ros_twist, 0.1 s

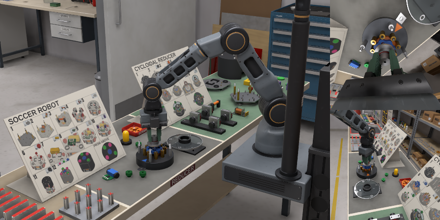R 431 260 103, -1 -1 -100, -75 -66 1, 23. Base. Camera -544 1677 899, 51 -78 -37, -84 -54 -2

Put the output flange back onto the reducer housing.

twist: {linear: {x: 0.000, y: 0.000, z: 0.000}, angular: {x: 0.00, y: 0.00, z: 0.00}}
gripper: {position: 0.018}
cmd_vel: {linear: {x: 0.000, y: 0.000}, angular: {z: 0.00}}
